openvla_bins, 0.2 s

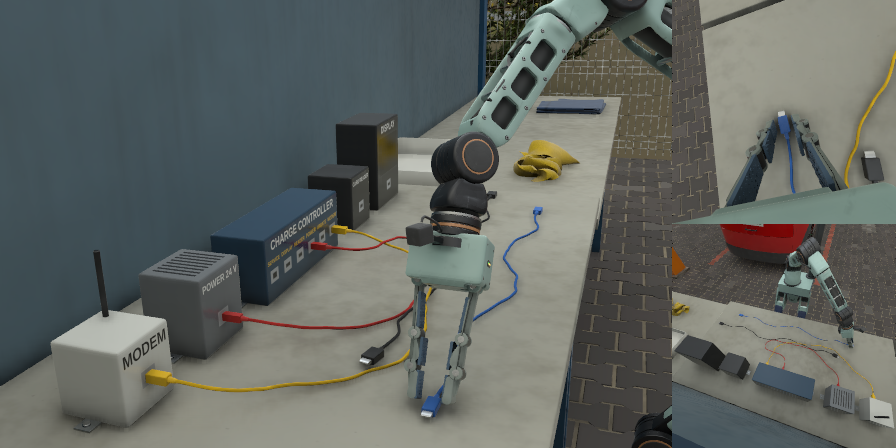R 117 192 871, -17 97 -17, -92 -9 39, 29. Base. Camera 1345, -4 -95 -31

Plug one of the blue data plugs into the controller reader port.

128 133 129 128 128 128 53 128 128 128
